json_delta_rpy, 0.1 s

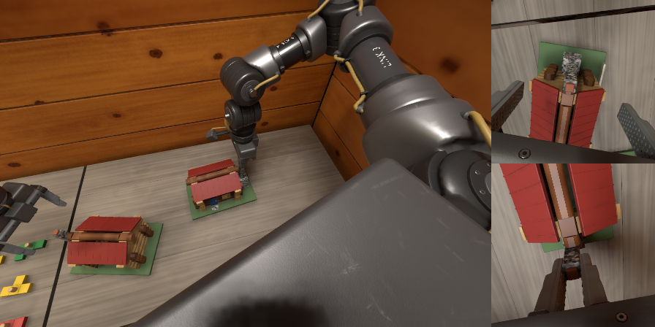R 441 -231 966, 0 2 -100, 97 -23 0, 17. L 509 302 1008, 0 0 -100, 80 -61 0, 110. Base. Camera 111 -38 1499, 49 -31 -82, -53 -85 0

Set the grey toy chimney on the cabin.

{"right": {"position": {"x": 0.1, "y": 0.0, "z": -2.4}, "grip": 0.09}}
